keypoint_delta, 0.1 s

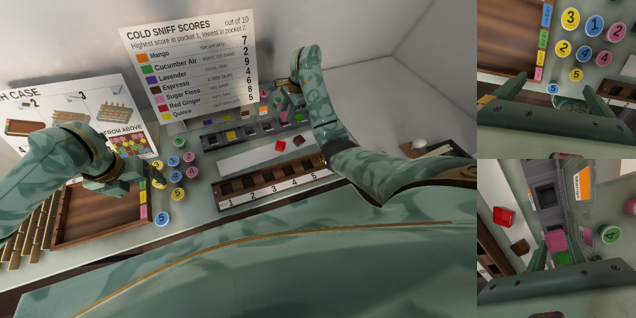R 198 491 470, 0 100 -1, -31 1 95, 37. L -274 432 138, 0 100 0, 95 0 30, 110. Base. Camera 574, 0 89 46, 100 0 0

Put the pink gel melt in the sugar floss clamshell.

R500511499499500507501500498 L500500500 B500500500
